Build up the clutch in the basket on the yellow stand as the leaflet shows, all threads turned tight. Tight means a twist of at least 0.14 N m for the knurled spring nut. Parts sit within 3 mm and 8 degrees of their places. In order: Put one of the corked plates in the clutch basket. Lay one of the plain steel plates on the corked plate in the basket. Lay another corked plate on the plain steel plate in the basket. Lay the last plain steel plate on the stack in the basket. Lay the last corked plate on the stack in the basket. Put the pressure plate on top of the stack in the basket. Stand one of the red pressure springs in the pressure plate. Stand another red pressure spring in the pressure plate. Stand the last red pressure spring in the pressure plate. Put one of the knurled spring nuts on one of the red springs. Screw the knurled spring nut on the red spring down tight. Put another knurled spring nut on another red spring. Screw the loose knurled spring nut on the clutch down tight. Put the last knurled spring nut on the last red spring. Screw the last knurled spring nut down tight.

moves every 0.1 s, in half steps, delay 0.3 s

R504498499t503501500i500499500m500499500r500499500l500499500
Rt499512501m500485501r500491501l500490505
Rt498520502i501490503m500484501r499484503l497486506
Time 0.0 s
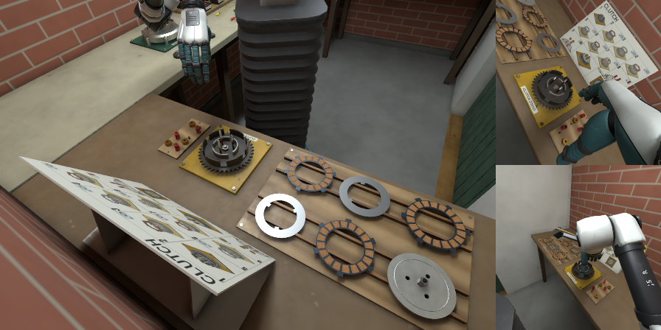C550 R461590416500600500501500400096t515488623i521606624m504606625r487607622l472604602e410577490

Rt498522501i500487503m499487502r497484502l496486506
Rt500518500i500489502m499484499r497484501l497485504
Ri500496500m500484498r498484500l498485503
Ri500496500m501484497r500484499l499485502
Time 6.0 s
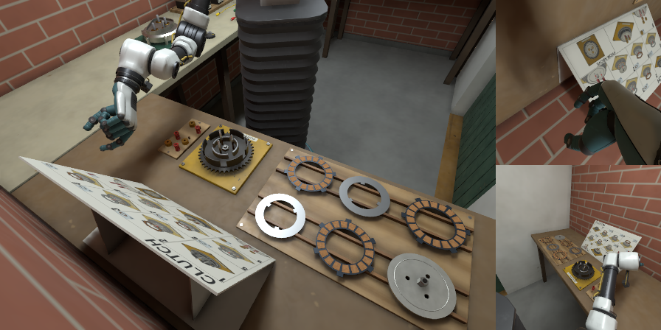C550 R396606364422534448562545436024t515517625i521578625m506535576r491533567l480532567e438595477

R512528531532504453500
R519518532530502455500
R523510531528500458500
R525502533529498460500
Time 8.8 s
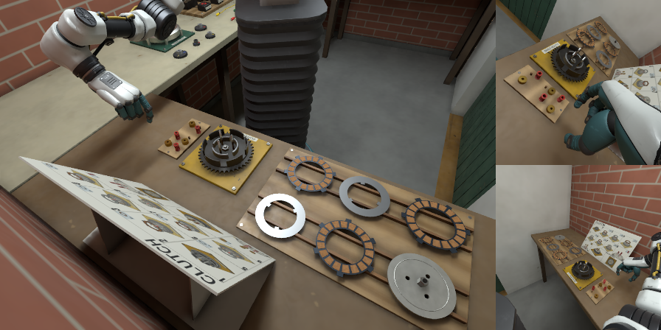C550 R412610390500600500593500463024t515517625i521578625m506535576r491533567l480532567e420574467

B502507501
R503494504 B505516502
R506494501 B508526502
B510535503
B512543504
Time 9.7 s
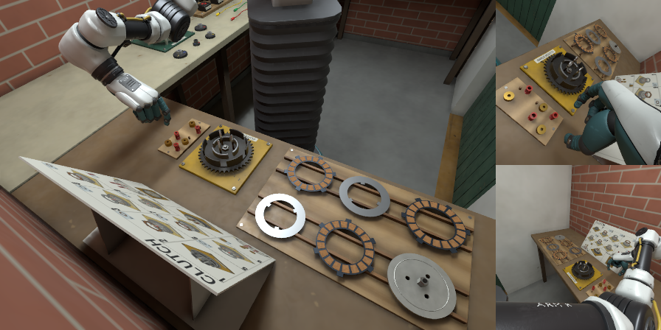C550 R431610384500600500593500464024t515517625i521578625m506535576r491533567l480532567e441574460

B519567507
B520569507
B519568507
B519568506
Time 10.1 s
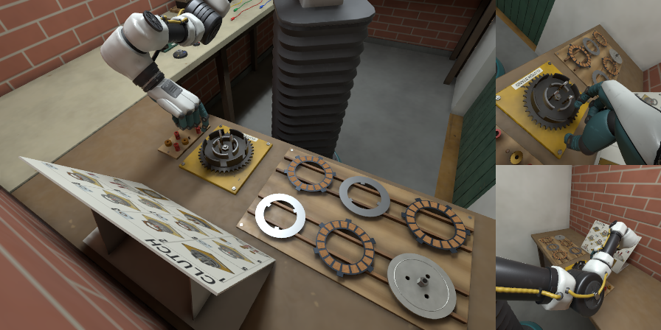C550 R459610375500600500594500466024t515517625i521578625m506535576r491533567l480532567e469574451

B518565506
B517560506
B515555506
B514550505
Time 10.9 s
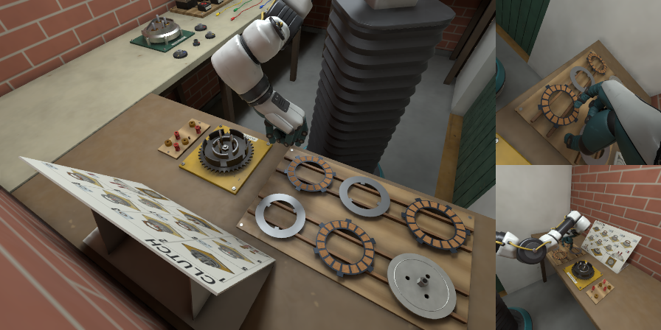C550 R516610359500600500595500469024t515517625i521578625m506535576r491533567l480532567e520574437

B502507501
hold
hold
hold
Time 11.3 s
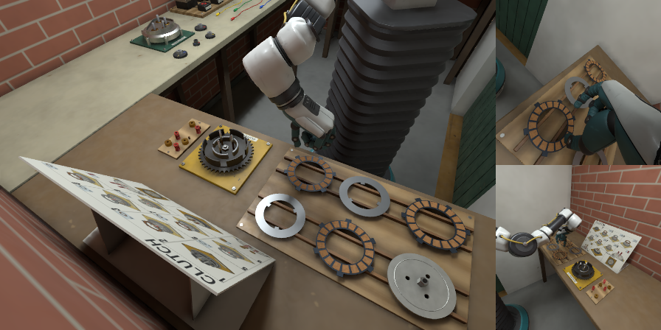C550 R527610357500600500595501470024t515517625i521578625m506535576r491533567l480532567e528574435

hold
hold
hold
hold
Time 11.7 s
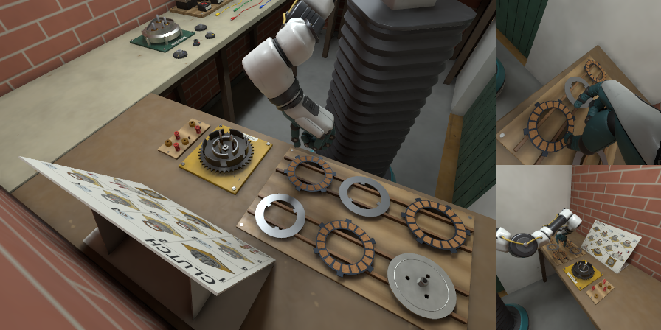C550 R526610357500600500595500470024t515517625i521578625m506535576r491533567l480532567e528574434

hold
hold
hold
R504514501
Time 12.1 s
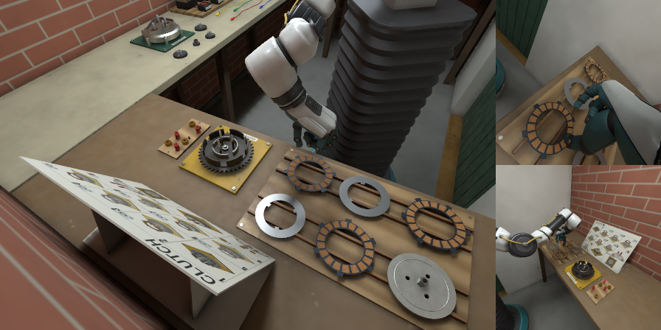C550 R527610357500600500595500470024t515517625i521578625m506535576r491533567l480532567e529574434

R506534501
R510564503
R508580501
R510588501
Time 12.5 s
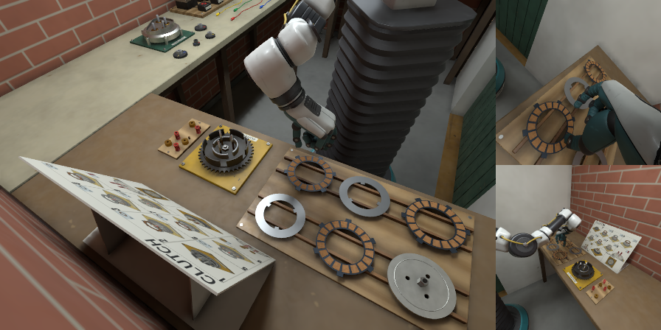C550 R527612357500600500595500470024t515517625i521578625m506535576r491533567l480532567e530575434

R508580501
R507560503
R505540503498500500500
R500516502
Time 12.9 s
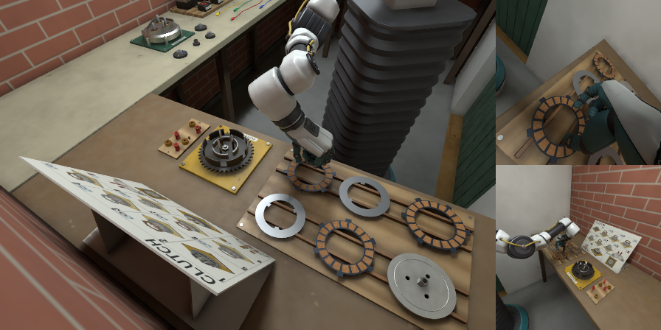C550 R528628356500600501595500470024t515517625i521578625m506535576r491533567l480532567e535579433

hold
R502496502
hold
hold
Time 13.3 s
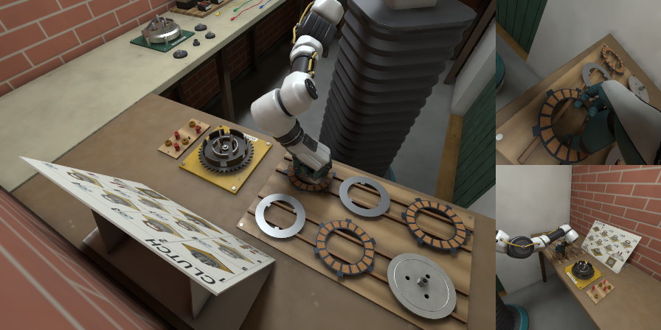C550 R528636356500600500595500470024t515517625i521577625m506535576r491533567l480532567e536579432

Rt500495500i500515500
Ri499516500
Rt500492500i498516499
Rt500484499i498516498
Rt500481499i499516498
Rt501477500i502516499
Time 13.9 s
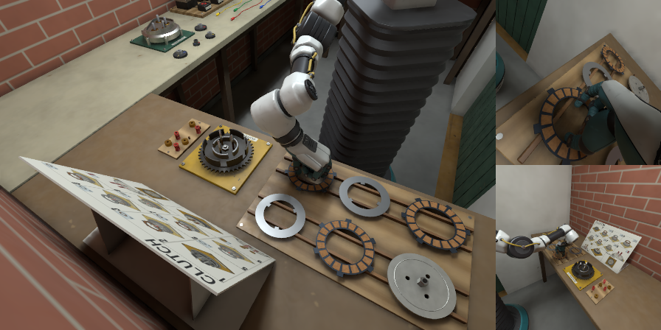C550 R528636356500600500595500470023t515520624i520582626m506535576r491533567l480532567e536579432

Rt500475500i504516499
Rt500477500i506516499
hold
hold
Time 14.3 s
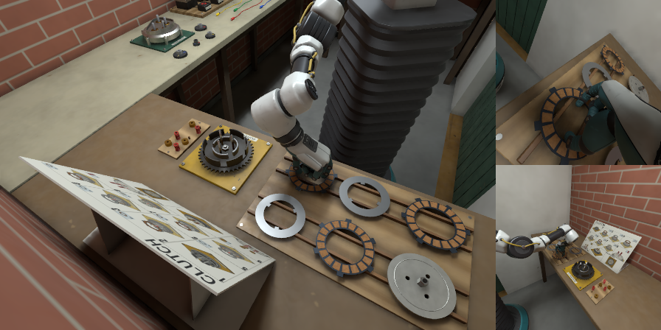C550 R529635356500600500595500470025t517518624i520581626m506535576r491533567l480532567e536579432

R503486504
R503470504
R503448504
R501428504
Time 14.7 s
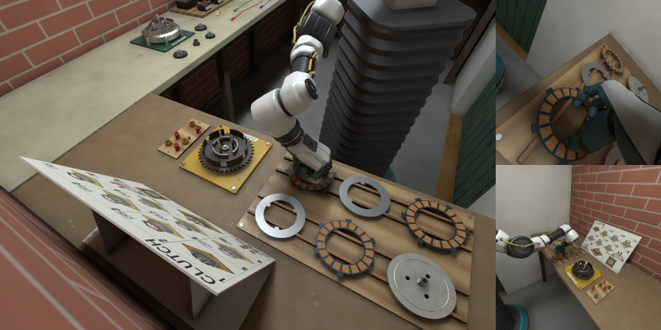C550 R528635356500600500595500470026t518517624i523580626m506535576r491533567l480532567e536579433

R501402504500502500500
R499390504500508500500
R495410505500520500500
R491446507500532500500
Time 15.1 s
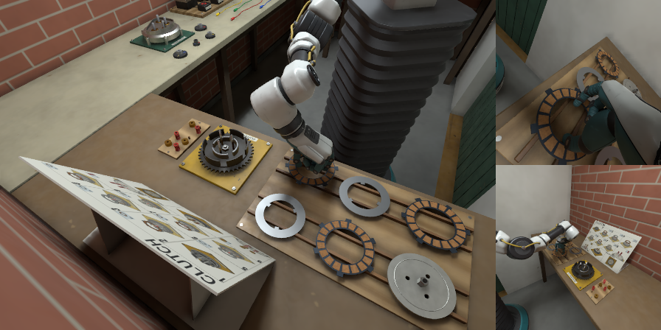C550 R528625356500600500595500470027t518515625i523580626m506535576r491533567l480532567e532578435

R489476508500540500500
R487486508500544500500
R489492508500542498500
R489496510500542498500
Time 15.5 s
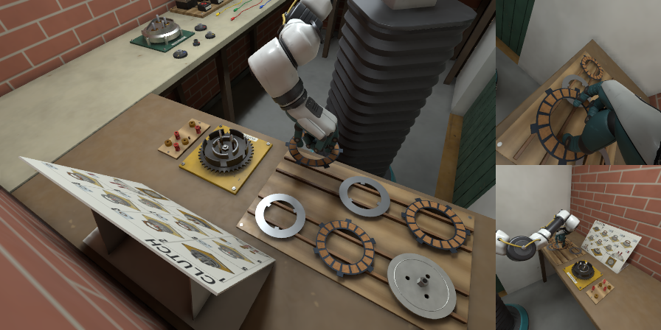C550 R527610357499600500589500455027t518515625i523580626m506535576r491533567l480532567e524576442

R489496510500542500500
R487496508500542500500
R487496508498542500500
R485496508500542500500
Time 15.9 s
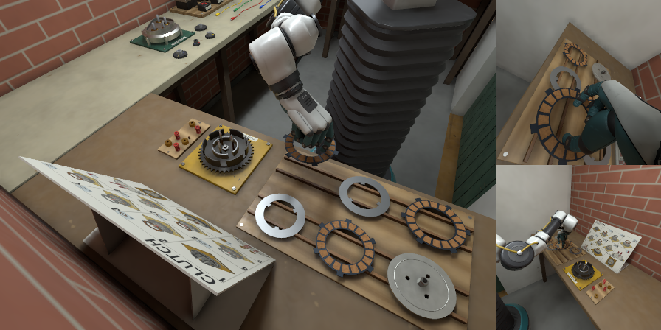C550 R524610358500600500572500431027t518515625i523580626m506535576r491533567l480532567e518575451

R485496508500540500500
R483496508500542500500
R485498508500542500500
R483496508500542500500
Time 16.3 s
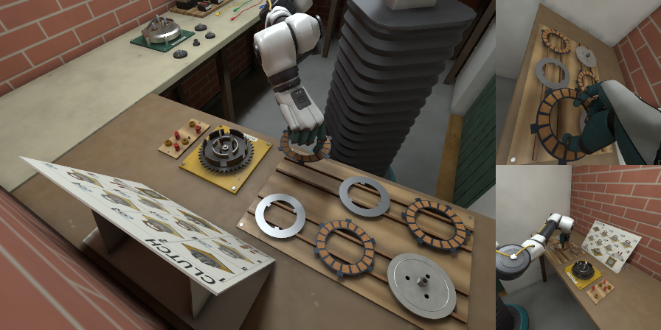C550 R521609360500600500550500413027t518515625i523580626m506535576r491533567l480532567e514573459

R483496508500542500500
R481496511500542502500
R481496511500542500500
R479496511500540500500
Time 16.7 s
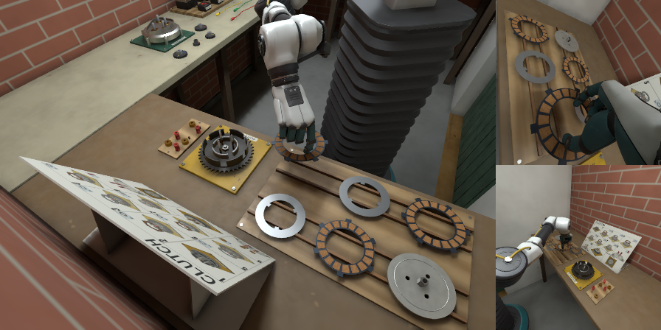C550 R517609361500600500523500403027t518515625i523580626m506535576r491533567l480532567e511571464

R477496511500542500500
R477496511500542500500
R475496512500542500500
R473498512500542502500
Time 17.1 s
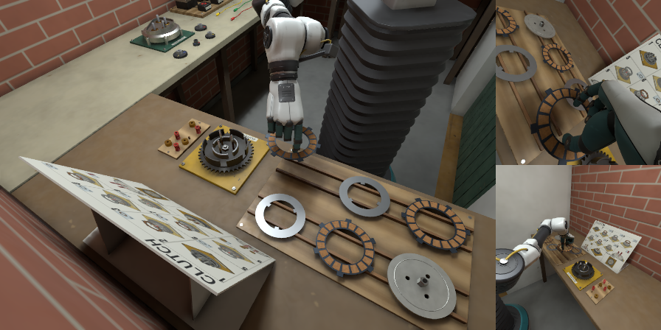C550 R512609363500600500495500400027t518515625i523580626m506535576r491533567l480532567e510570468

R469496512500542502500
R468496515500542500500
R462496517500542500500
R458498520500540500500
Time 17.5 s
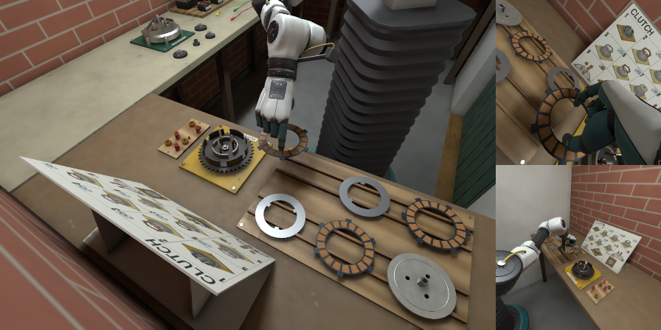C550 R507609365500600500466500406027t518515625i523580626m506535576r491533567l480532567e510572469

R451498523500540500500
R443496524500542500500
R439494527500542502500
R437496527500542502500
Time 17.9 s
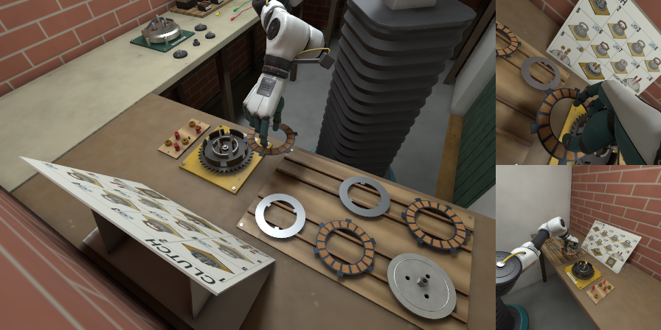C550 R499610369500600500441500420027t518515625i523580626m506535576r491533567l480532567e509570470

R437496527500542500500
R435496527500542500500
R437496527502540500500
R443498526502538500500
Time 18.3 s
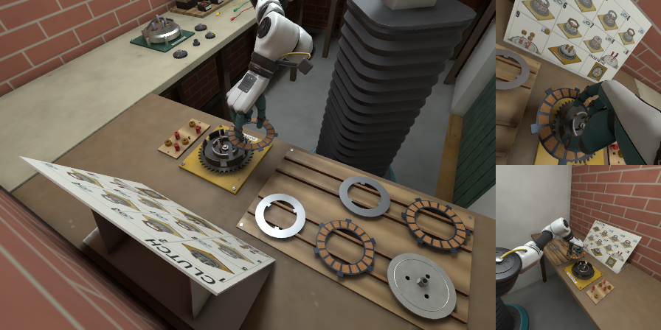C550 R486610374500600499420499440027t518515625i523580626m506535576r491533567l480532567e506565471

R456506520500530500500
R472516514500520502500
R489514508
R498504502
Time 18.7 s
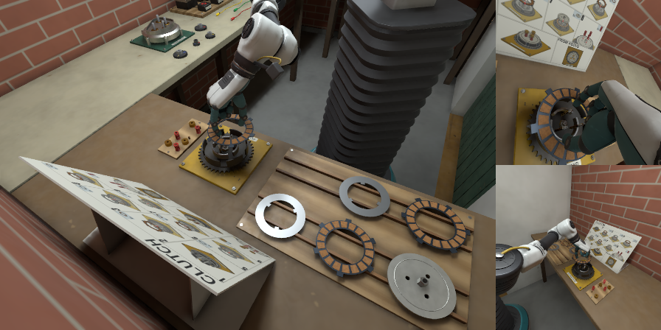C550 R474610379501600500407501464027t518515625i523580626m506535576r491533567l480532567e506565469

hold
hold
R502496502
R502504502
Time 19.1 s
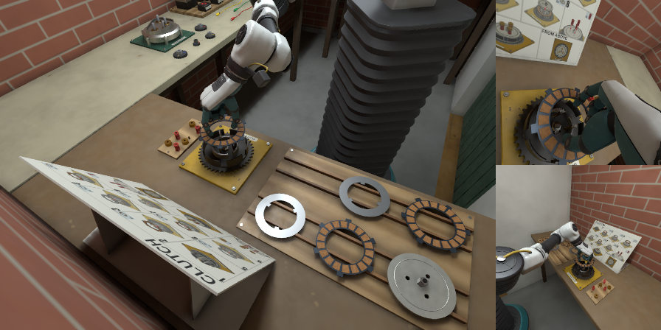C550 R471612380500600500405500469027t518515625i523580626m506535576r491533567l480532567e508567469

R503516504502498502500
R503524506502496502500
R503526504
R502526502
R502526502
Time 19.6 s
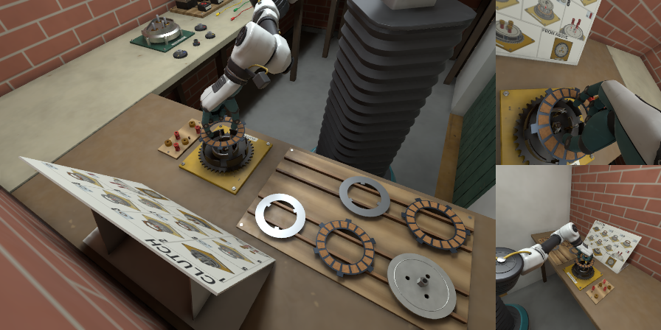C550 R471615380499600501405500469027t518515625i523580626m506535576r491533567l480532567e509570469

R502524500
R502522500
R502516500
R502506502
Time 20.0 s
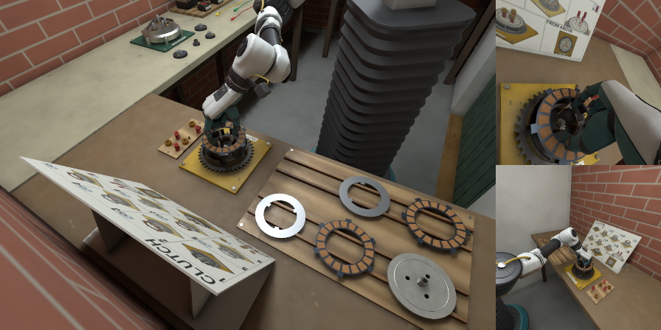C550 R471621380499600501405500468027t518515625i523580626m506535576r491533567l480532567e512574468

hold
hold
hold
Rt497498500i497497499
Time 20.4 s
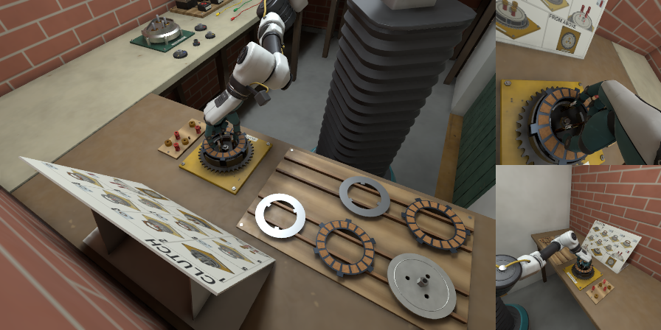C550 R471624380499600501405500468027t518515625i523580626m506535576r491533567l480532567e513576468

Rt496502499i495495498
Rt496503499i495495498
Ri498498499
Rt500501500i501501500
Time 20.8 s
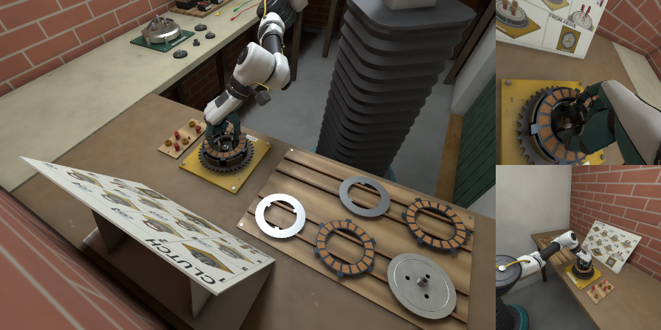C550 R471624380499600501405499468027t515514624i521578625m506535576r491533567l480532567e513576468

Ri502502501
Ri502502501
hold
hold
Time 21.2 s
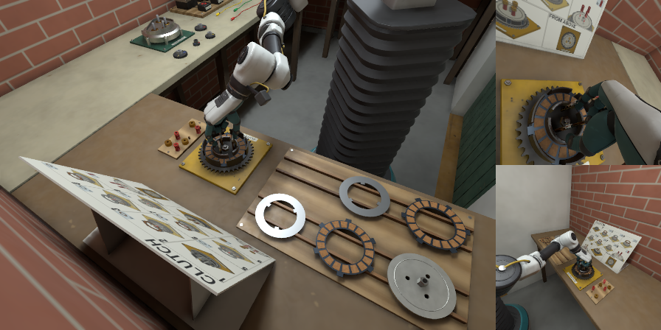C550 R471624380499600501405499468023t514517624i520576625m506535576r491533567l480532567e513576468

R502476500
R504452499500498500500
R512426496498492502500
R525420490497484507500
R538440485495472509500
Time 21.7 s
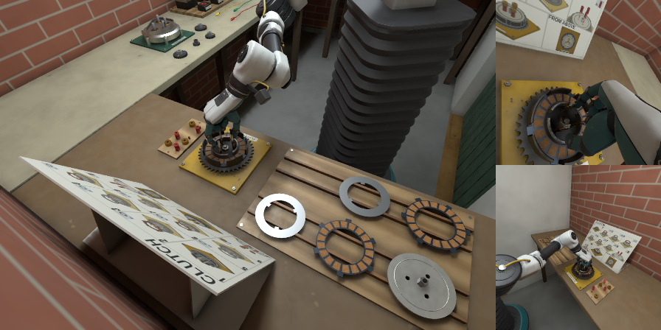C550 R471620380499600501406499467024t514517624i521578625m506535576r491533567l480532567e511573469

R550468481495464511500
R553486478495462511500
R555492476494462513500
R553494476492460513500
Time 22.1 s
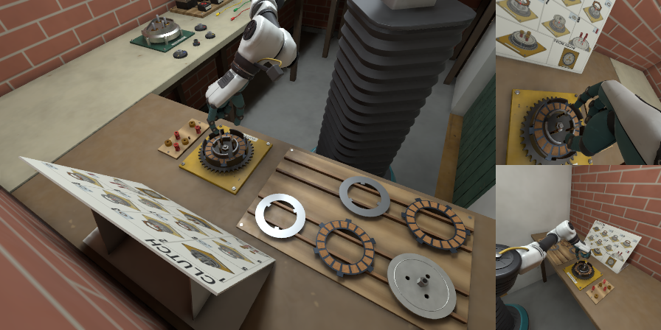C550 R477609378493600498412493452024t514517624i521578625m506535576r491533567l480532567e504561473

R553496476492460513500
R551494477493460511500
R553494476493462511500
R553494476494462513500
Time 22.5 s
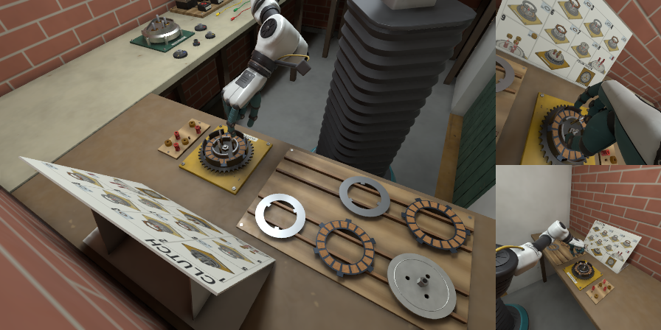C550 R487608373486598490430483431024t514517624i521578625m506535576r491533567l480532567e503560476

R553496476494460513500
R551494477492460513500
R552494479491460511500
R553496476493460511500
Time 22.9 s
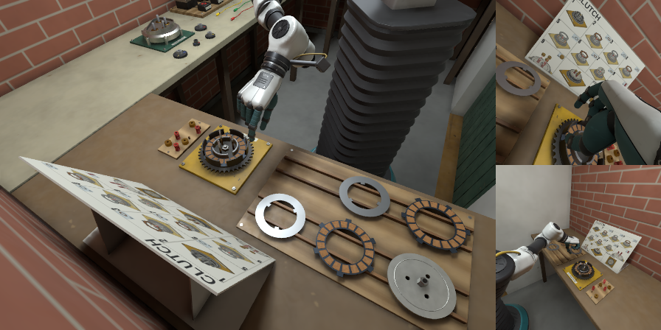C550 R497608368481596482452475416024t514517624i521578625m506535576r491533567l480532567e505564478

R553496476495460511500
R553494474497460510500
R553494474499460510500
R553496474501460508500
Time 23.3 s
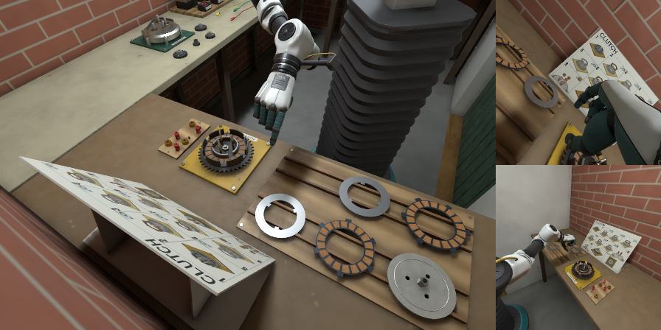C550 R507607363480594472479468408024t514517624i521578625m506535576r491533567l480532567e508569479

R553496474503460508500
R551496475505460507500
R553496472507458507500
R553496472511458505500
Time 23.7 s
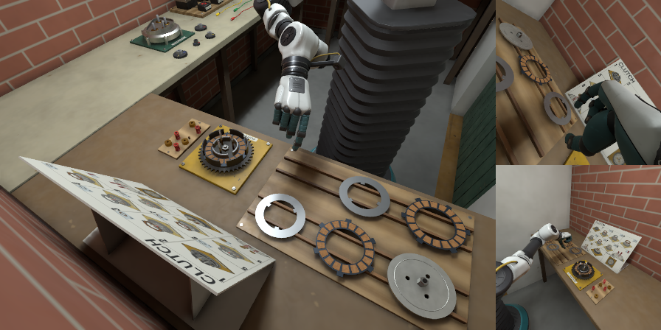C550 R517607358482593467507468405024t514517624i521578625m506535576r491533567l480532567e512575476

R551496473513460504500
R551498475513460504500
R551502475513460504500
R551504475515462504500
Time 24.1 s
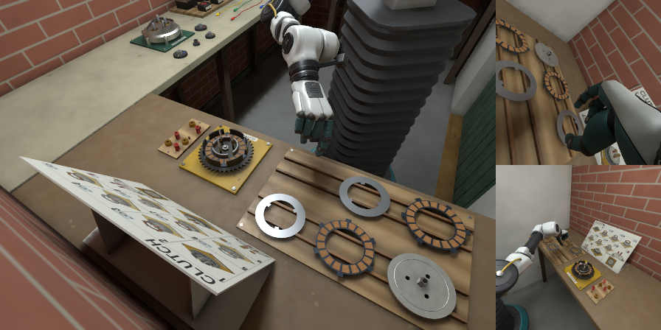C550 R527606353488594470534475409024t514517624i521578625m506535576r491533567l480532567e518581467

R549508473515462504500
R549512473514460502500
R549518475516460502500
R549524475516462502500
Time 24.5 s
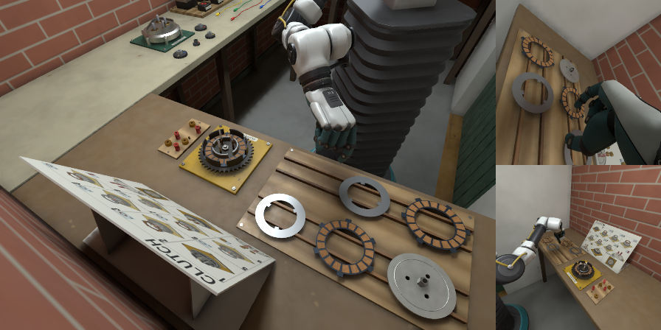C550 R537608348493597476558485420024t514517624i521578625m506535576r491533567l480532567e528586454

R549528475516462502500
R549532475516462500500
R547534475516462500500
R545540475516464500500
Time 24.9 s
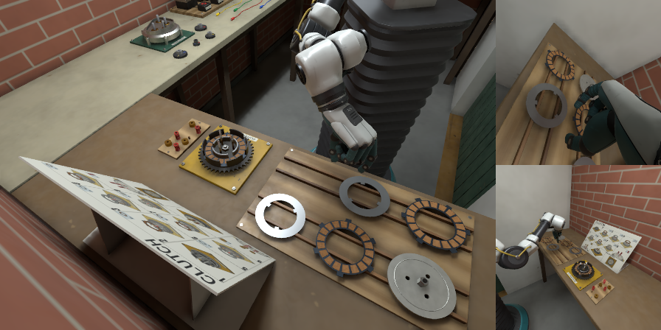C550 R547613343497599486577493437024t514517624i521578625m506535576r491533567l480532566e540587438

R543544478516466500500
R535548487512476500500
R522546495506486501500
R506530501
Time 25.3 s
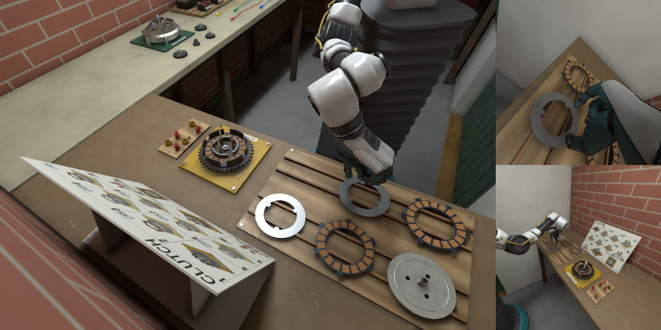C550 R556622338500600497591499458024t514517624i521578625m506535576r491533567l480532566e553580422

hold
R500496502500500500500
hold
R502496502
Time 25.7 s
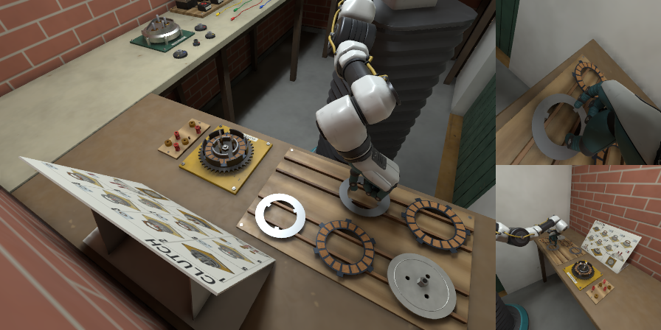C550 R558629337500600500593500464024t514517624i521578625m506535576r491533567l480532566e557577418

hold
R503506506
R505520507498504502500
R505532509
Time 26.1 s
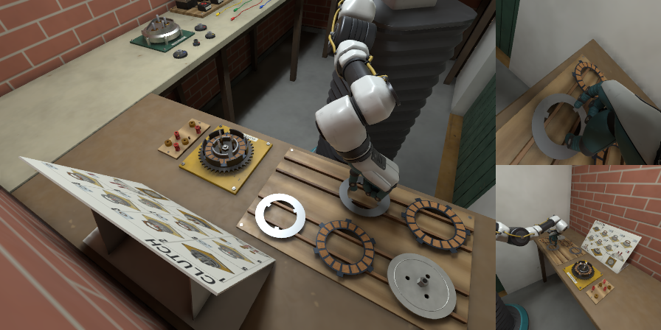C550 R558629337500600500593500464024t514517624i521578625m506535576r491533567l480532566e557577418

R505534507
R503524504500502500500
hold
hold
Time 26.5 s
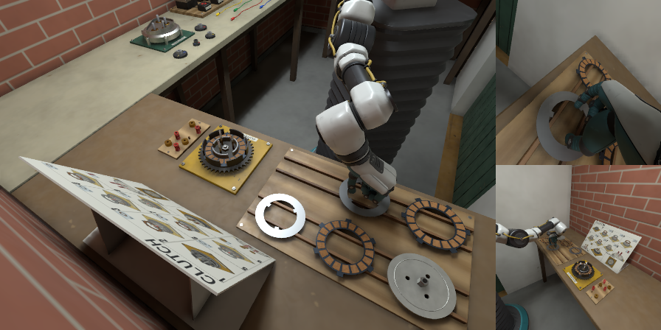C550 R559635338499600500593500463024t514517624i521578625m506535576r491533567l480532566e558579419

Ri501501500
hold
Rt501495500i500508500
Ri499516499
Rt501493500i499516499
Rt502487501i499516499
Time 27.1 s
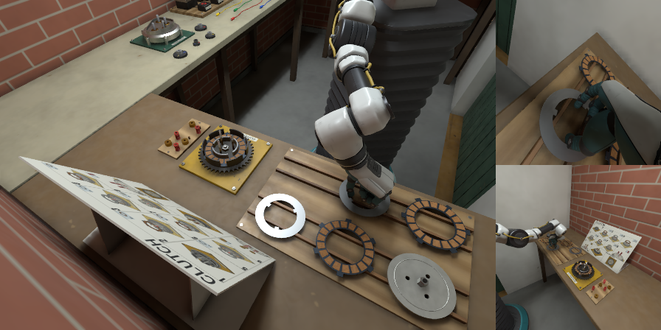C550 R559636338500600500592500462024t514517624i521578625m506535576r491533567l480532566e558579419

R502498502t501479501i500516499
Rt501476500i501516499
Rt500474499i502516499
Rt499473498i503516499
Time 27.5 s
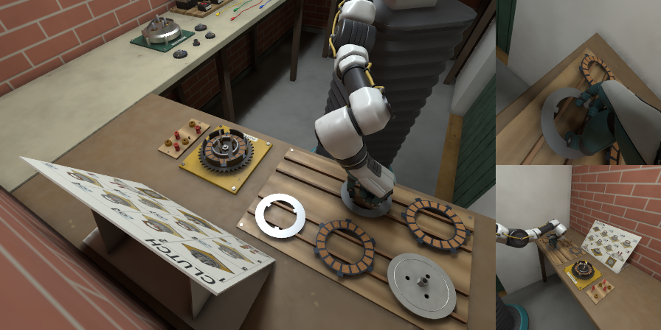C550 R559636338500600500592500462024t516519624i520583625m506535576r491533567l480532566e558579419

hold
hold
hold
hold
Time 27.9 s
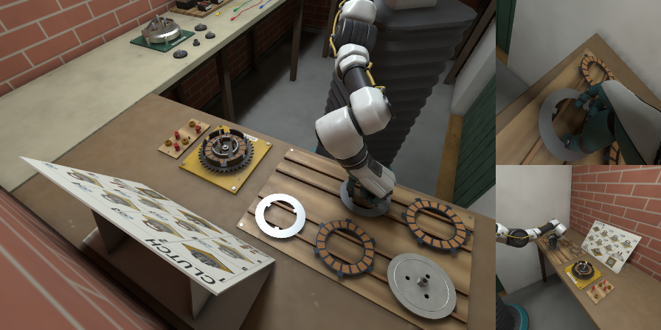C550 R559636337500600500592500462027t517515625i521578625m506535576r491533567l480532566e558578419

R503488504
R503472504
R501450504
R497434505498502500500
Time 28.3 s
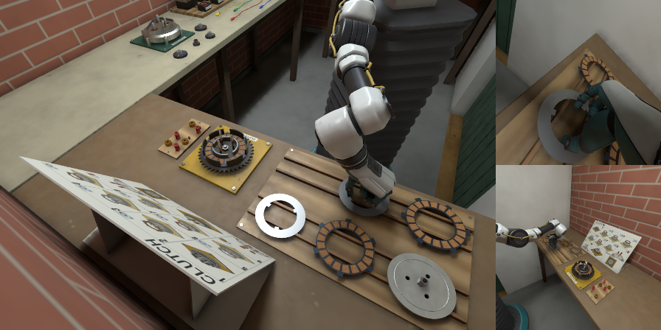C550 R559635337500600500592500462028t517513625i522577625m506535576r491533567l480532566e558579419

R484426512500514500500
R467428521500528500500
R455438527500538500500
R452450529500540500500
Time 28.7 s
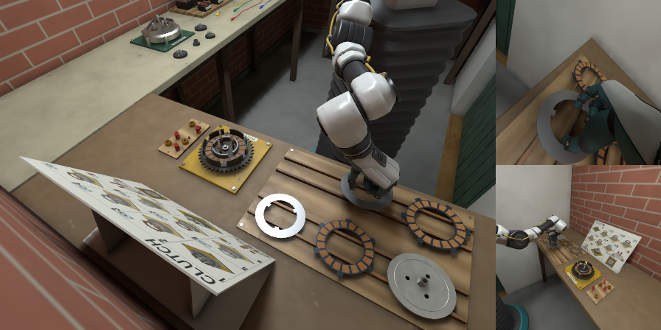C550 R558625338500600500591500459028t517513625i522577625m506535576r491533567l480532566e555580422

R451458527500540500500
R453464527500540500500
R453470527500540500500
R451474527500540500500
